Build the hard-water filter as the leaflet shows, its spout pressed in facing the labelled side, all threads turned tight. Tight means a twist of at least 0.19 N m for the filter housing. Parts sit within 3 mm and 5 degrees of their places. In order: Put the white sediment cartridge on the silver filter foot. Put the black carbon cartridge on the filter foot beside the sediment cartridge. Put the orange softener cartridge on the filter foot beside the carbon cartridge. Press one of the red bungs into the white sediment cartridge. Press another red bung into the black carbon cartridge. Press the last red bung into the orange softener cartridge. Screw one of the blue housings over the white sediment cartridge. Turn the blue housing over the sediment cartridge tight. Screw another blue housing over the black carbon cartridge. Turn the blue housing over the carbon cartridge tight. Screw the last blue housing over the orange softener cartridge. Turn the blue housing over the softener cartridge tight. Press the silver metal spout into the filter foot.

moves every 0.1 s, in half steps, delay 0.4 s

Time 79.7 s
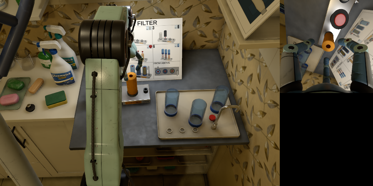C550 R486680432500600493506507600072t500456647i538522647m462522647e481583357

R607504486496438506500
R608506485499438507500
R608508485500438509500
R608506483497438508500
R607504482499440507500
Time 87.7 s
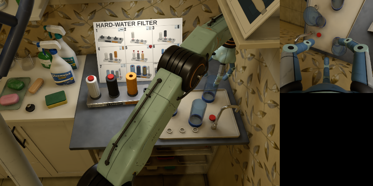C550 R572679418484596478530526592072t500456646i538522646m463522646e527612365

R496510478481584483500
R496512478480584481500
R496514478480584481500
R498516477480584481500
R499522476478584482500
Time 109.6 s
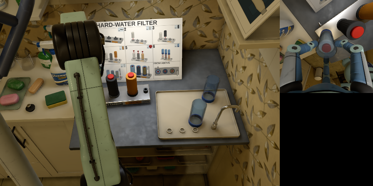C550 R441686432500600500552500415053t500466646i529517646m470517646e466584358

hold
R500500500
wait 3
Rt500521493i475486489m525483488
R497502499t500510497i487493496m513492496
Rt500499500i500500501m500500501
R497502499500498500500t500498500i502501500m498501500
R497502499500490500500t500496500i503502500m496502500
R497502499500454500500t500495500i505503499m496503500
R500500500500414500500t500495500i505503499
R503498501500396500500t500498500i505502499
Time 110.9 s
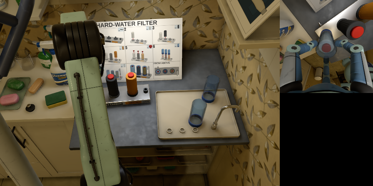C550 R441686432500600500552500415056t500464646i530517647m468518647e466584358

R502498499500394500500i502501500
R500498500500390500500
R498500501499392498500i499500501
R500500500499392498500
R500500500500392500500
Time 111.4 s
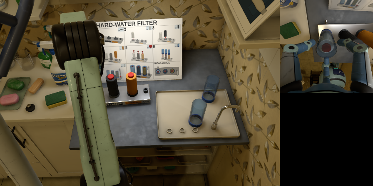C550 R441686432500600500594500465068t500458646i537521646m464521647e466584358

R500500500500392500500
R500500500500392500500
R500500500498392501500
R500500500500392500500
R500500500500390500500
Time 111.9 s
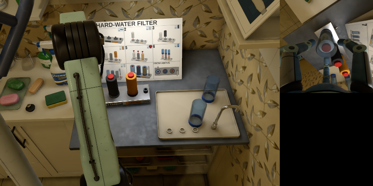C550 R441686432500600500578500563067t500459646i536521647m464521647e466584358

R500500500499392498500
R501500502499390498500
R500500500500392500500
R500502500500394500500
R500500500500392500500
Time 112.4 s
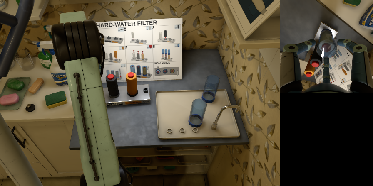C550 R441686432500600500485500599067t500459646i536521647m464521647e466584358

R500500500499390498500
R500500500499390498500
R500500500500392500500
R500500500500390500500
R500500500500392500500
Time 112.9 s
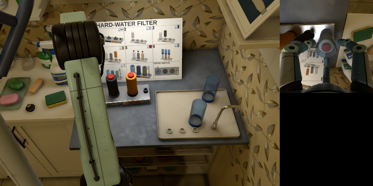C550 R441686432500600500404500527067t500459646i536521647m464521647e466584358

R500500500500392500500
R500500500499394498500
R500500500499392498500
R500500500500390500500
R500500500500398500500
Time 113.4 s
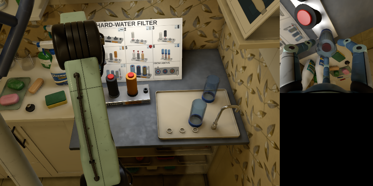C550 R441686432500600500428500431067t500459646i536521647m464521647e466584358

R500500500500438500500
R500500500500478500500
hold
hold
Rt500504501i496497500m504497500
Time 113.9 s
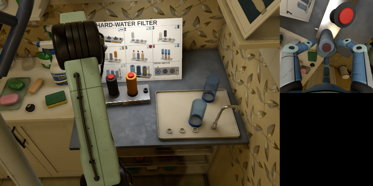C550 R441686432500600500506500400067t500459646i536521647m464521647e466584358

hold
R500500500500502500500t500504500i495497500m504497500
Rt500506500i495497500m504498500
Rt500506500i495497500m501500500
R500500500500508500500t500501500i498499500m501499500
R499500498500546500500t500508497i488493496m512493496
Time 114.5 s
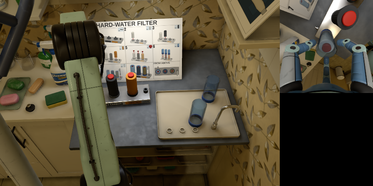C550 R441686432500600500510500401062t500462647i534519647m467519647e466584358

R499502498500586500500t500516494i478488491m522487491
R500502500500606500500t500523491i471484486m528483487
R500500500500608500500i472485487
R500500500501608502500
R500500500501608502500
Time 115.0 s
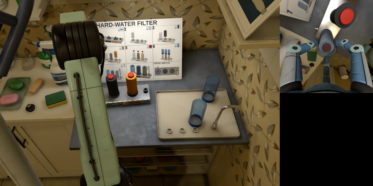C550 R441686432500600500495500400056t500464647i531517647m469518647e466584358

R500500500500610500500
R500500500500610500500
R500500500500608500500
R500500500500610500500
R500500500500610500500
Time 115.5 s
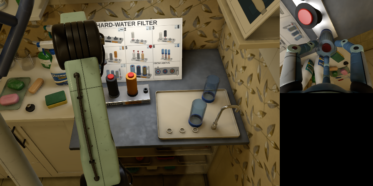C550 R441686432500600500412500452053t500466646i530517646m470518646e466584358

R500500500500608500500
R500500500500608500500
R500500500502610499500
R500500500502610499500i472486487m526483488
R500500500501610502500
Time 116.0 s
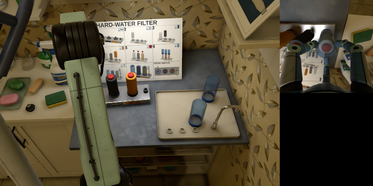C550 R441686432500600500420500560053t500466646i530517646m470518646e466584359

R500500500501608502500
R500500500500610500500
R500500500500610500500
R500500500500610500500
R502498499500608500500
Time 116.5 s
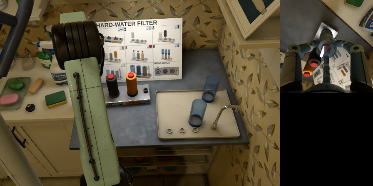C550 R441686432500600500502500600053t500466646i529517646m470518646e466584359

R502500499500608500500
R500500500502608499500
R500498500502610499500
R500500500500610500500
R500500500500608500500
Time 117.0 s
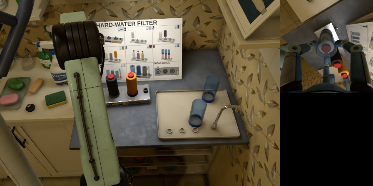C550 R441686432500600500587500549053t500466646i529517646m470518646e466585359

R499500498500610500500
R499500498500602500500m526482488
R500498500500564500500
R499498498500522500500
hold
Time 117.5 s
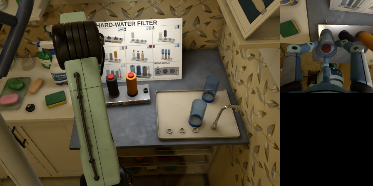C550 R441687432500600500586500450053t500466646i529517646m470518646e466585359

hold
Rt500516495i479489492m520486492
Rt500506499i492496498m507495498
Rt500499500i501500500m499501500
R500500500500490500500t500497500i503502500m497502500
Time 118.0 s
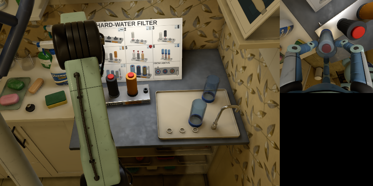C550 R441687432500600500552500415054t500465646i530517646m469518646e466585359

R500500500500454500500t500495500i504503500m496502500
R500500500500414500500t500495500i505503500m496503500
R500500500500394500500m497502500
R500500500500392500500
R500500500500392500500i501500500
R500500500500390500500
R500500500500390500500
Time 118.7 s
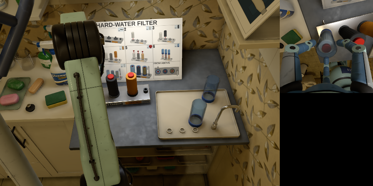C550 R441686432500600500584500446065t500459646i534520647m465520646e466584359

R500500500500392500500
R500500500500390500500
R500500500500390500500
R500500500500392500500
R500500500499392498500
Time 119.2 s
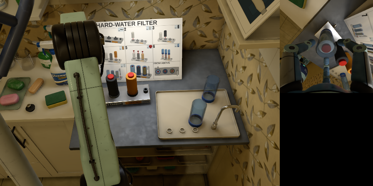C550 R441686432500600500589500545067t500458646i536521647m464521646e466584359

R500500500499392498500
R500500500500392500500
R500500500500390500500
R500500500500392500500
R500500500499390498500
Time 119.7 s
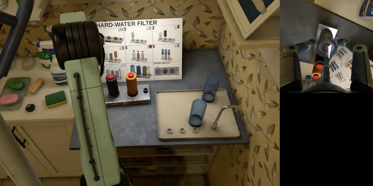C550 R441686432500600500506500600067t500458646i536521647m464521646e466584358

R500500500499390498500
R498500501500390500500
R500500500500392500500
R500500500499392498500
R500500500499390498500
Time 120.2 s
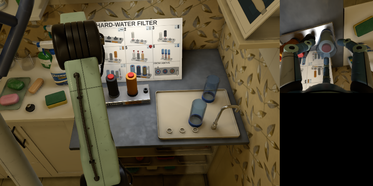C550 R441686432500600500417500555067t500458646i536521647m464521646e466584358

R500500500500392500500
R500500500500392500500
R500500500500390500500
R500500500500390500500
R500500500500390500500
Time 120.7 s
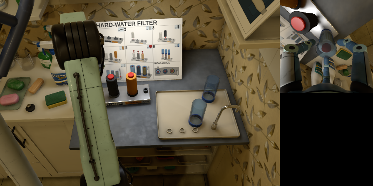C550 R441686432500600500415500448067t500458646i536521647m464521646e466584358

R500500500500400500500
R500500500500438500500
R500500500500478500500
hold
hold
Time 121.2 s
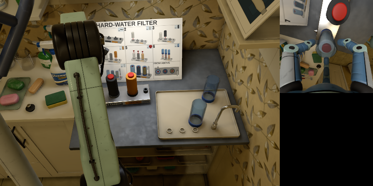C550 R441686432500600500492500400067t500458646i536521647m464521646e466584359

Rt500505500i496498500m504498500
hold
Ri496498500m504498500
R500500500500502500500t500505500i496498500m504498500
Rt500505500i496497500m504498500
R500500500500508500500t500499500i499500500m504498500
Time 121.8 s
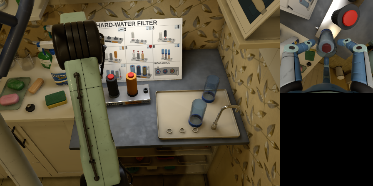C550 R441686432500600500510500401064t500461646i535520647m465520646e466584359

R500500500500546500500t500504499i494496498m505496499
R500500500500586500500t500513496i483491494m515490495
R500500500500606500500t500522492i473486488m524485489
R500500500500608500500t500523492i472485488m526484488
R500500500500608500500
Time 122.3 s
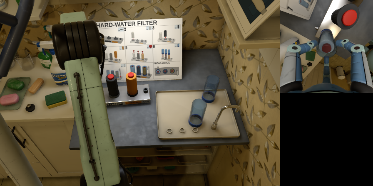C550 R441686432500600500503500400057t500463647i532518647m469519647e466584359

R500500500500608500500
R500500500500610500500t500521492
R500500500500610500500
R500500500500608500500
R500500500500608500500
